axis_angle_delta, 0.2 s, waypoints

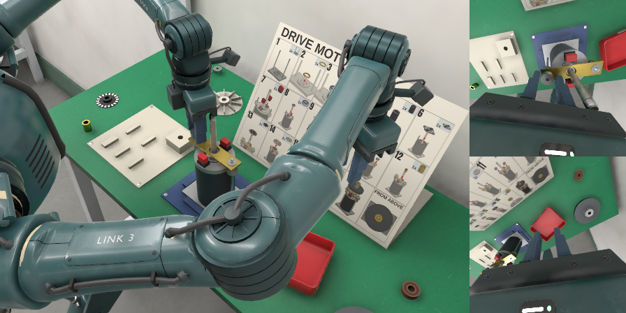R 559 -240 1046, -1 0 -100, 2 -100 0, 26. L 405 19 970, 1 0 -100, -4 -100 0, 32. Base. Camera 186 -603 1587, 30 62 -73, 90 -43 0

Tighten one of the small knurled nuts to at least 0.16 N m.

right position: 0.0 0.1 0.0
left position: 0.0 0.0 0.1; rotation: 0.00 0.00 1.00 30.0; gripper: 3.3
base: 0.0 0.0 0.0
